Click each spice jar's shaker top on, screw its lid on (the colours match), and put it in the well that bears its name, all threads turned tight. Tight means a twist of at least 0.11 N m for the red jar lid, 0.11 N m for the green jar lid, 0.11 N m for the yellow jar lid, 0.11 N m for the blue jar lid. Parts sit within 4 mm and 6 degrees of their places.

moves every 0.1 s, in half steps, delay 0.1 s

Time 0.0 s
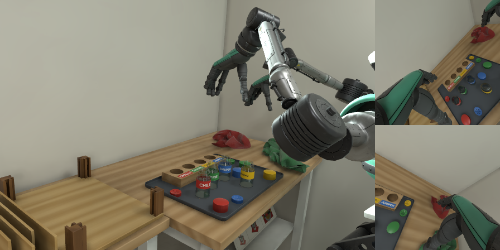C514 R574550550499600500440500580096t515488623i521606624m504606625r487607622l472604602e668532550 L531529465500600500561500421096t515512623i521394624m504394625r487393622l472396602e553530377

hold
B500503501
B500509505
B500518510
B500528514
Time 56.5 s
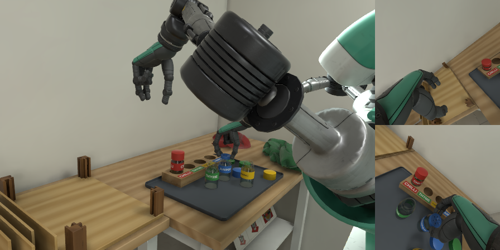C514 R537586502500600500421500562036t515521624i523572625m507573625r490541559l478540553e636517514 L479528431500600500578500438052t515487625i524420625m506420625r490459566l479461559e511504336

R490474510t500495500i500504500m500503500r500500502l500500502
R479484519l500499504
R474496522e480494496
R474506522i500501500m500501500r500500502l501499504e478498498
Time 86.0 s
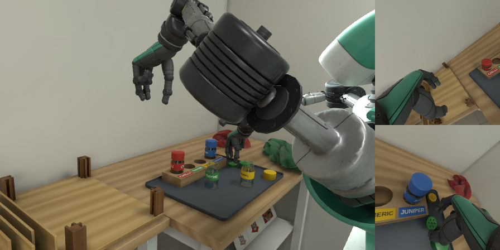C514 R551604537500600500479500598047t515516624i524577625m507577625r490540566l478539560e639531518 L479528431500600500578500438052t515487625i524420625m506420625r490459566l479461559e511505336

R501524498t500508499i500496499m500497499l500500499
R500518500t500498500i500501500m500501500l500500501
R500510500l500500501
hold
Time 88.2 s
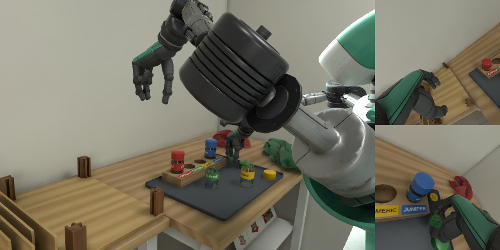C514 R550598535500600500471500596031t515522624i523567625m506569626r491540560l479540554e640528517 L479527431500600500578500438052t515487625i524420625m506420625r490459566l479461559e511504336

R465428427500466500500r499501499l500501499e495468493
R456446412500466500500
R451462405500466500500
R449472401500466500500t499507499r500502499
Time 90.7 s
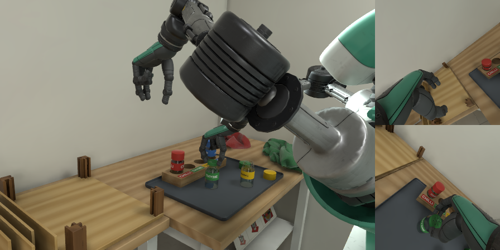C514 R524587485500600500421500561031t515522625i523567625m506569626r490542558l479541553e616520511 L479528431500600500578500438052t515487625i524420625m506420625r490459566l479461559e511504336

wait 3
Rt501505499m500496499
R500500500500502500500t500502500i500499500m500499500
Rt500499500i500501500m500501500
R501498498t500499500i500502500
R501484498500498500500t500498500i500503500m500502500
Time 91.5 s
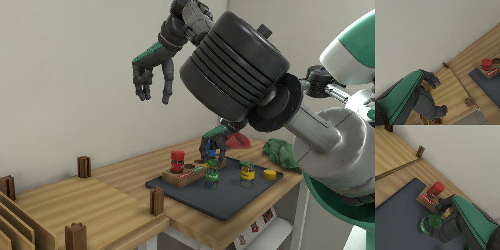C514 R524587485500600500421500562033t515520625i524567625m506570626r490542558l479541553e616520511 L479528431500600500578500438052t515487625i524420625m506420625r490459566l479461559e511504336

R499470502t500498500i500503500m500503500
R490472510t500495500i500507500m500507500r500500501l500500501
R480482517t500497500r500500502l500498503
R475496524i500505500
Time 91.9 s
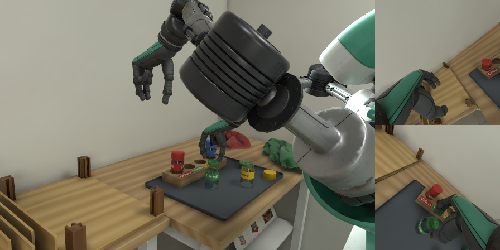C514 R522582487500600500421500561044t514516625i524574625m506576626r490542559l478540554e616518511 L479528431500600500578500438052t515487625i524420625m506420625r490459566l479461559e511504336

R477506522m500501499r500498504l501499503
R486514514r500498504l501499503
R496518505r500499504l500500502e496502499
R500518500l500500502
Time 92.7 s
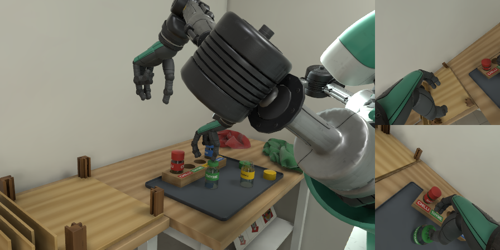C514 R518585490500600500421500561046t514516624i524576625m506577625r490540566l478539559e614520511 L480527431500600500578500438052t515487625i524420625m506420625r490459566l479461559e511505336

hold
Rt503502501
Rt504502501
R503528503t504498501i500504500m500503500
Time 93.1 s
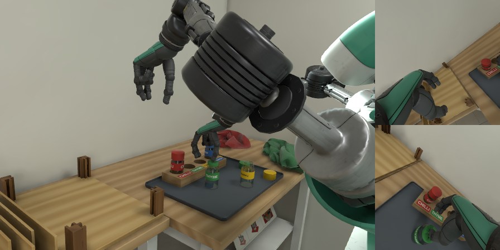C514 R518585490501600499421501561046t513516623i524576625m506577625r490540566l478539559e614520511 L480527431500600500578500438052t515487625i524420625m506420625r490459566l479461559e511505336

R503508503t505491501i500510500m500509500
R508482506t505486501i500511500m500510500
R530460530t503485501
R559450557t499494500
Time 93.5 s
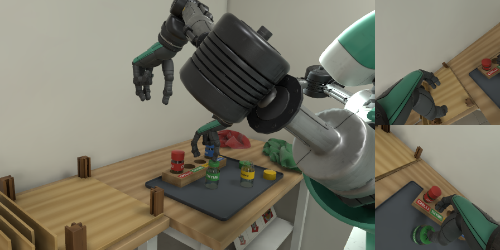C514 R519583491501600500421501561065t518506625i524587625m507586625r490540566l478539559e618519512 L479528431500600500578500438052t515487625i524420625m506420625r490459566l479461559e511505336

R582474573t497500500
R589506581t497503499e608520520
R587530583t498502500e611532514
R583540582498500499500e604540506
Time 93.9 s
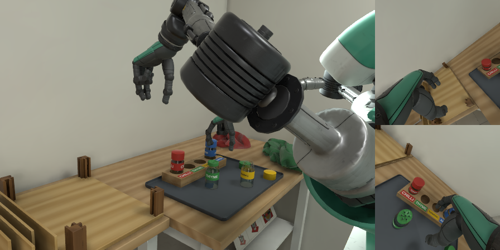C514 R537580507500600500421499561068t515504624i524588625m507588625r490540566l478539559e642523516 L479527431500600500578500438052t515487625i524420625m506420625r490459566l479461559e511504336

R583550579
R580552576t500501500
R572554567
R559554557
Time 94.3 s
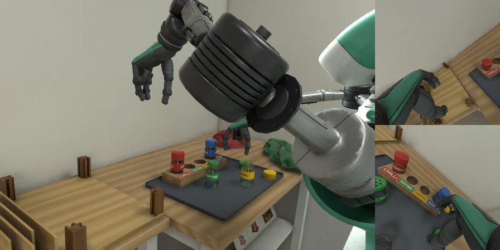C514 R554591524500600500421500561068t515505625i524588625m506588625r490540566l478539559e661533515 L479528431500600500578500438052t515487625i524420625m506420625r490459566l479461559e511505336

R541548539500502500500
R525538523
R510520510
hold
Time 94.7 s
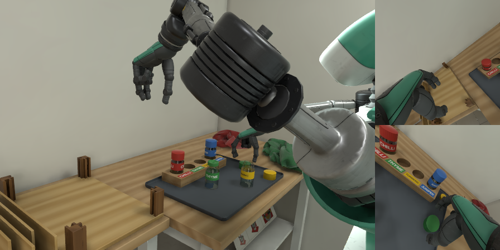C514 R562600532500600500421500562067t515506624i524588625m506588625r490540566l478539559e666537513 L479528431500600500578500438052t515487625i524420625m506420625r490459566l479461559e511505336

hold
hold
R500500500500498500500
hold
R500500500500500500500
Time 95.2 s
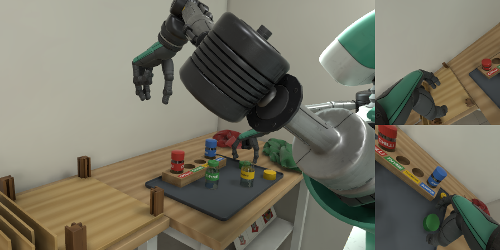C514 R562600532500600500421500561067t515506624i524588625m506588625r490540566l478539559e666537513 L479528431500600500578500438052t515487625i524420625m506420625r490459566l479461559e511505336

hold
R500502500t500502500i500496500m500497500
R502514501t500508500i500491500m500492500
R505526504t500512500i500487500m500488500
R503526503t500511500i500488500m500488500
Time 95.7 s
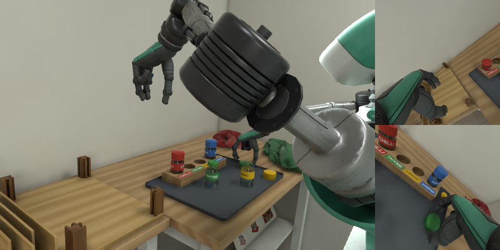C514 R563603533500600500421500561052t515512625i524580625m506580625r490540566l478539559e666538513 L479528431500600500578500438052t515487625i524420625m506420625r490459566l479461559e511505336

R502520501t500510500i500488500m500488500
R500510500t500510500i500490500m500489500
Rt500504499i500499499m500500499
R501504498t501516497i499496499m500496498r500500497l501501498
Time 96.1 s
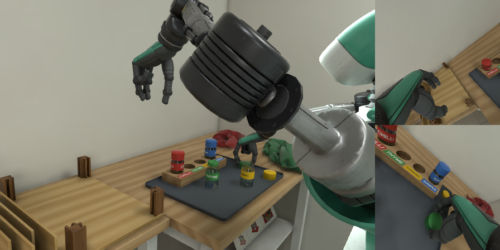C514 R563606533500600500421500561040t515517625i524572625m506573625r490540566l478539559e666538513 L479528431500600500578500438052t515487625i524420625m506420625r490459566l479461559e511505336

R501502498500498500500t503527493i498491497m499491496
R497480495500494500500t503527493i498488497m499488496r500500497l501501497
R489458485500488500500t503528492i498484496m500485495r500500497
R469440462500476500500r500500497l500500498e486476507
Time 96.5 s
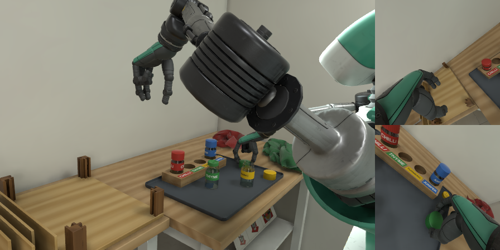C514 R562602531500600500418500558037t515520624i524573625m506573625r490540562l479540556e666538513 L479528431500600500578500438052t515487625i524420625m506420625r490459566l479461559e511505336

R450434438500466500500r500500497l500500498
R439438423500462500500r500500497l500500498
R437448419498462499500
R435454418500462500500t502528492r500501497l500501498
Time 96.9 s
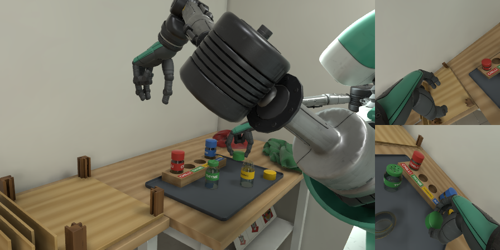C514 R549589516500600500406500534037t515520624i524572625m506573625r490540559l479540554e657531515 L479528431500600500578500438052t515487625i524420625m506420625r490459566l479461559e511505336

R434458417500464500500e434466508
R434464414497464500500e425464503
R434468414497462500500r499501499l500501499e425470500
R437476419499464502500e427478497
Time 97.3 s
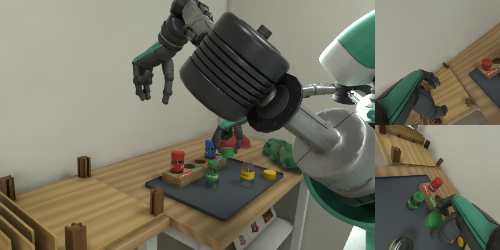C514 R533580495500600500400500503037t515520624i524572625m506573625r490542557l478541552e641524516 L479527431500600500578500438052t515487625i524420625m506420625r490459566l479461559e511504336

R444486430500470500500e430484494
R460502448500478500500r500501499l500500499e447496495
R474510468499486502500e468502497
R489510485
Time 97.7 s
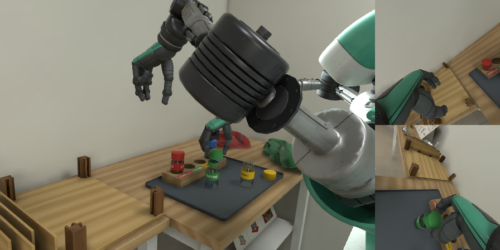C514 R525580485501600500401501488037t515520624i524572625m506573625r490543556l478542551e629522515 L479528431500600500578500438052t515487625i524420625m506420625r490459566l479461559e511505336

R498504496499498502500
hold
R502498501
hold
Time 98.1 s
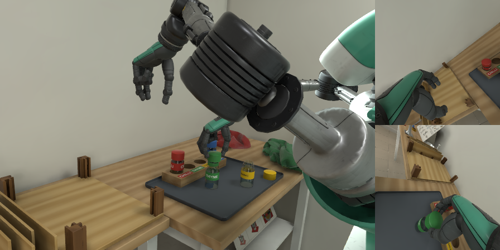C514 R525581485500600500401500488037t515520624i524572625m506573625r490543556l478542551e629522515 L479528431500600500578500438052t515487625i524420625m506420625r490459566l479461559e511505336

hold
hold
R499510502
R495520503
R496524502
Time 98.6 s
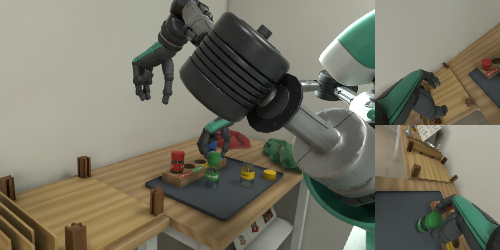C514 R524583486500600500401500488037t515520624i524572625m506573625r490543556l478542551e628523515 L479528431500600500578500438052t515487625i524420625m506420625r490459566l479461559e511505336

R497522500
R500520500
R500514500
R501508498
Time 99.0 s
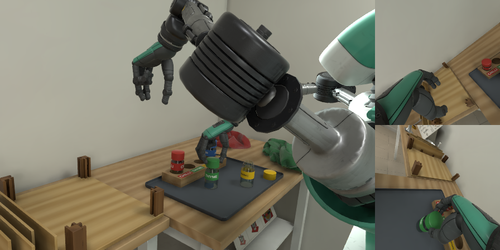C514 R524586486500600500401500488037t515520624i524572625m506573625r490543556l478542551e628525516 L479528431500600500578500438052t515487625i524420625m506420625r490459566l479461559e511505336

hold
R502508501
hold
R502508501501506498500t503531491i498483496m499484496
R502514501501542498500t503534489i497481495m499483495
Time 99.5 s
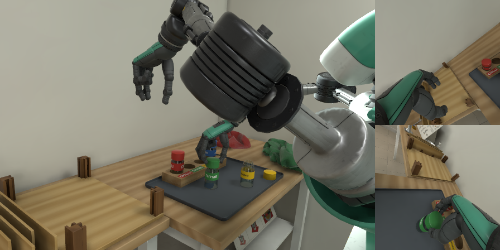C514 R524586486499600500401499490037t515520624i524572625m506572625r490543556l478542551e628524516 L479528431500600500578500438052t515487625i524420625m506420625r490459566l479461559e511505336

R502516504501582498500
R502518504501600498500
R502518507501606498500
R504520508501606498500
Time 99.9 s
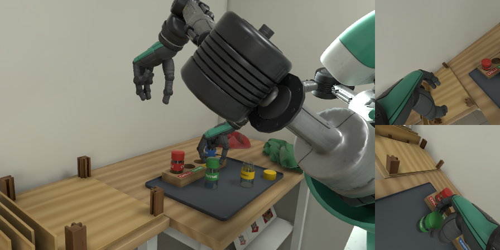C514 R524587486500600500410500544037t515520624i524572625m505572625r490543556l478542551e620519512 L479527431500600500578500438052t515487625i524420625m506420625r490459566l479461559e511505336

R505520507501606498500
R505520507501606498500
R505520507500606497500
R506520505501604496500
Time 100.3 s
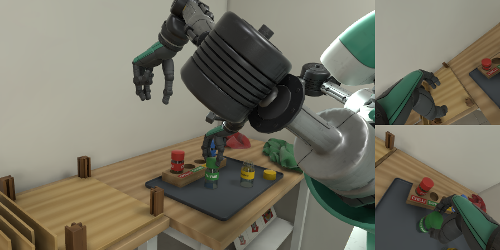C514 R524587486498600499467500594037t515519624i524571625m505571625r490543556l478542551e603519505 L479528431500600500578500438052t515487625i524420625m506420625r490459566l479461559e511505336

R507520504501604496500
R507520504503604497500
R507520504501606496500
R506518502500606497500
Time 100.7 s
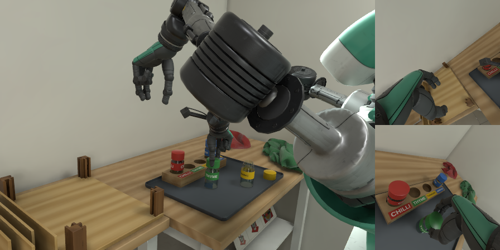C514 R525587486499600500542501591037t515519624i524571625m505571624r490543556l478542551e589524496 L479528431500600500578500438052t515487625i524420625m506420625r490459566l479461559e511505336

R506518499500604497500
R506520499501602496500
R504520498500604497500
R504518498500604497500
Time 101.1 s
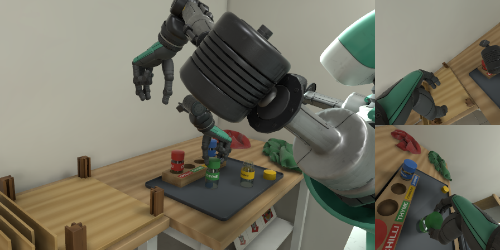C514 R525588486499600500594501535037t515519624i524570625m505570624r490543556l478542551e582527489 L479528431500600500578500438052t515487625i524420625m506420625r490459566l479461559e511505336

R504518498500604497500
R503518497500604497500
R503518497498604499500
R503518497498604499500
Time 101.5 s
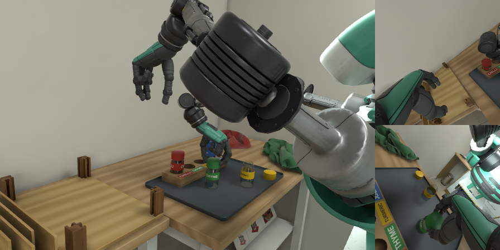C514 R525588485499600501592501460037t515518624i524570625m505570624r490543556l478542551e583530492 L479528431500600500578500438052t515487625i524420625m506420625r490459566l479461559e511505336

R501518496500604497500
R500518497500604497500
R500518497498604499500
R500518497498604499500
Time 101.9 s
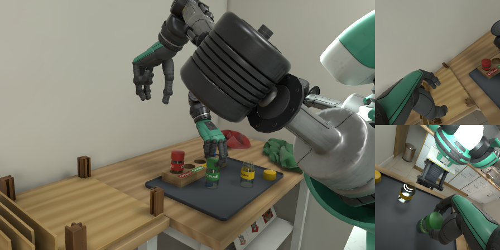C514 R525588485499600501528501404037t515518624i524570625m505570624r490543556l478542551e596530504 L479527431500600500578500438052t515487625i524420625m506420625r490459566l479461559e511505336

R500518497498604499500
R500518497498604499500
R500518497498604499500
R500520497500604500500
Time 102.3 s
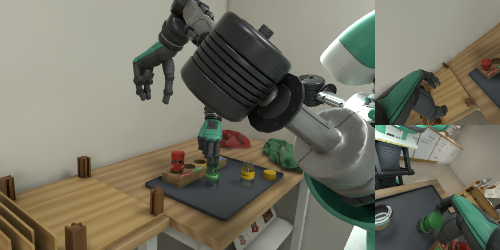C514 R524588486500600501462501407037t515518624i524570625m505570624r490543556l478542551e614526512 L479527431500600500578500438052t515487625i524420625m506420625r490459566l479461559e511505336

R500520497498578499500
R500518497497536500500
R500520497498510499500
hold
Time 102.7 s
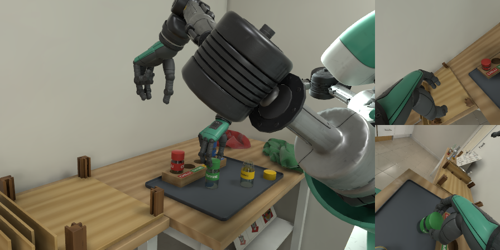C514 R524588485499600501426500433037t514518624i523570625m505570624r490543556l478542551e621521513 L480527431500600500578500438052t515487625i524420625m506420625r490459566l479461559e511505336

hold
R501518498t504535489i498485496
R501512498t502517497i499493499m500493498
R501504498498498499500t500499500i500500501m500499500
R501502498i500501500m500501500
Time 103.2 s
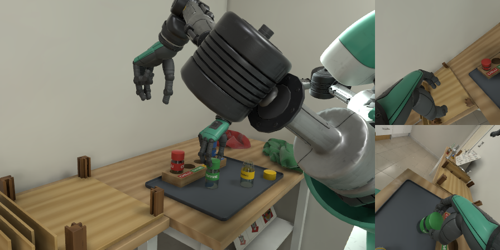C514 R524587485499600500426500433040t514516624i524570625m505571624r490543556l478542551e621521513 L479528431500600500578500438052t515487625i524420625m506420625r490459566l479461559e511505336

R501500498498496499500t500499500i500502500m500502500
R503500503498480499500t500499500i500502499m500503500
R502498507500460500500t500498500i500503500m500503500
R501498508500430500500t501494500i500510500m501510500r500498503l500499501
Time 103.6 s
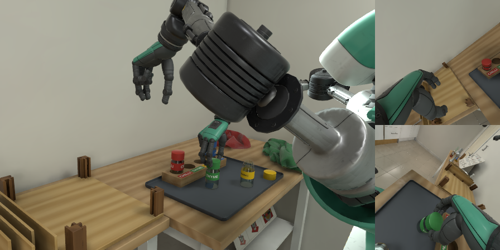C514 R525587486500600501442501418045t514514624i524574625m505574624r490543556l478542551e619523513 L479527431500600500578500438052t515487625i524420625m506420625r490459566l479461559e511505336

R499498504500402500500t501493500i500512501m501511501r500498506l501498505
R499500502497390500500t501495500i500509500r500498506l501499504e403528464
R497500500497386500500r500500503l501498504
R498500499500386500500r500500502l501499504
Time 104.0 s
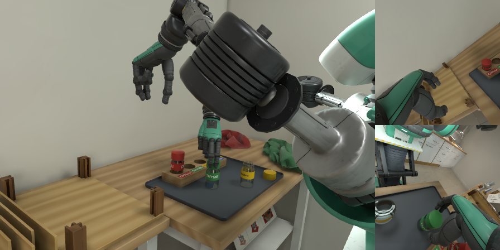C514 R524587487499600500510500400061t515508624i524584625m506584625r490540562l478540555e600530507 L479528431500600500578500438052t515487625i524420625m506420625r490459566l479461559e511504336

R500500500500386500500r500500502l500499504
R500498500501388498500r500500502
R500500500501388498500r500500502e432498431
R500500500501386498500m501501500r500500502
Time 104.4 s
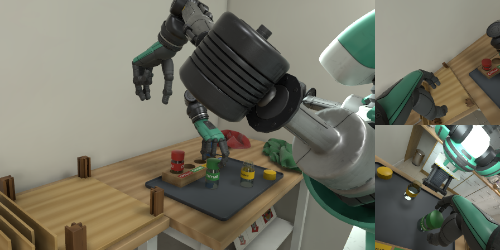C514 R524588486499600499581500441062t515508624i524585625m506585625r490540564l478539559e584532493 L479528431500600500578500438052t515487625i524420625m506420625r490459566l479461559e511504336

R500498500501386498500
R500498500501388498500
R502498501502388501500
R502500501500386500500t500501500
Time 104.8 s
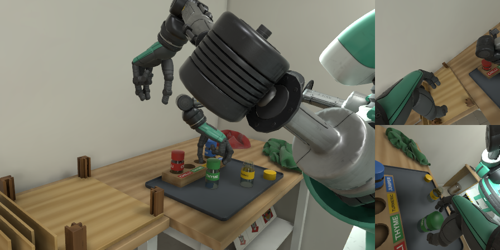C514 R524588486500600500598500522062t515508624i524585625m507585625r490540566l478539559e581523486 L479528431500600500578500438052t515487625i524420625m506420625r490459566l479461559e511504336

R500500503500388500500
R502500501499388502500e539450522
R501498498499388502500
R501498498500388500500
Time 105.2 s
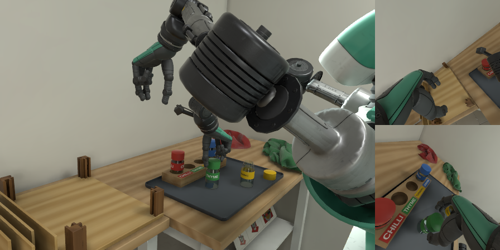C514 R524588487500600500548500588062t515508624i524585625m507585625r490540566l478539559e589513490 L479528431500600500578500438052t515487625i524420625m506420625r490459566l479461559e511505336

R500498500500388500500
R503500500498388499500e572472544
R501500498498388499500
R501500498497388500500
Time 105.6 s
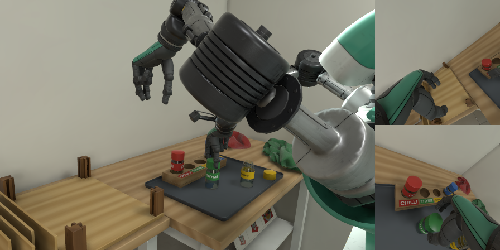C514 R524587486500600500466500594062t515508624i524585625m507585625r490540566l478539559e604508500 L479527431500600500578500438052t515487625i524420625m506420625r490459566l479461559e511504336

R501502498497388500500
R500502500499390502500e587520546
R500502500497394500500
R502500501497406500500
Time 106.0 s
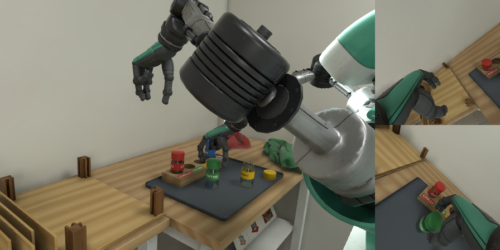C514 R525588486501600501408501539062t515508624i524585625m507585625r490540566l478539559e621512510 L479528431500600500578500438052t515487625i524420625m506420625r490459566l479461559e511505336

R502498501497418500500
R500500500497426500500
R499500502497454500500
R497500503499484502500
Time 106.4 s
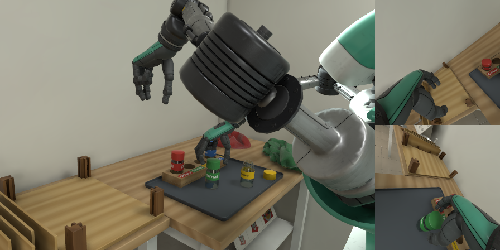C514 R525587486500600500401500489062t515508624i524585625m507585625r490540566l478539559e627518514 L479528431500600500578500438052t515487625i524420625m506420625r490459566l479461559e511505336

hold
R500500500500500500500
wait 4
R501500498t500506500i500494500m500495500
R500500497t500511500i500489500m500489500
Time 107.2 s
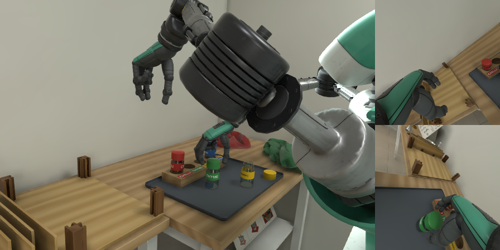C514 R524587486500600500401500488061t515508624i524585625m507585625r490540566l478539559e627519514 L479528431500600500578500438052t515487625i524420625m506420625r490459566l479461559e511505336

R500500497500502500500t500512500i500488500m500488500
Rt500511500i500488500m500488500
Rt500506500i500490500m500490500
R500500500500502500500t502514497i499494499m499495498r500500499l501501499
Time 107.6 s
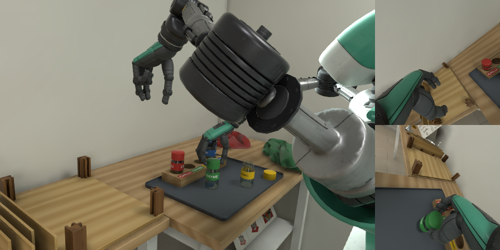C514 R524587486500600500401500488040t514518625i524573626m507572626r490540566l478539559e627518514 L479528431500600500578500438052t515487625i524420625m506420625r490459566l479461559e511505336

Rt504532490i498488496m499489494r500500497l501501498
Rt505545482i497482494m499483492l501501497
Rt504541484i498479494r500500497
Rt504542483i497474492m499478491r500500497l500500498
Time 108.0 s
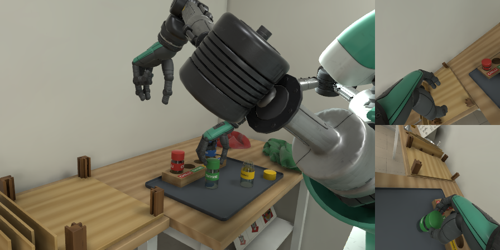C514 R524588486500600500401500489036t515521624i524574625m506572625r490540563l479540556e627518514 L479528431500600500578500438052t515487625i524420625m506420625r490459566l479461559e511505336

R500502500500502500500l500500498
R500512500500516500500r500500497l500500498
R502522501500534500500
R503528503501564498500t505543482m500479492r500501497l500501498
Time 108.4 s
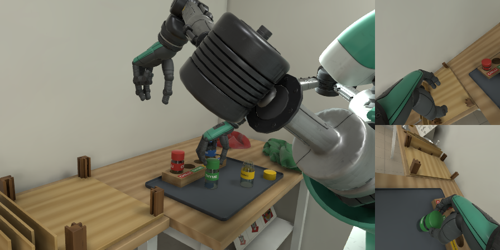C514 R524588486499600500400499497036t515521624i523573625m505571624r490540560l479540554e626517513 L479527431500600500578500438052t515487625i524420625m506420625r490459566l479461559e511505336

R502530504501590496500
R502532507500604497500i498476493r500501498l500501498
R504532508501606498500
R505534507501606498500
